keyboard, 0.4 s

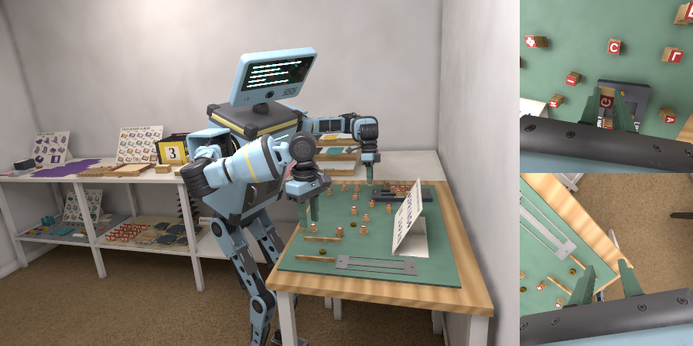R 88 419 900, 0 100 0, -74 1 -67, 36. L 420 530 1481, -3 99 -11, 43 11 89, 19. Base. Camera 633, -3 29 96, 99 11 0

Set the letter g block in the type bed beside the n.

L> d71 f13 w27 k2 q8 j1 x19
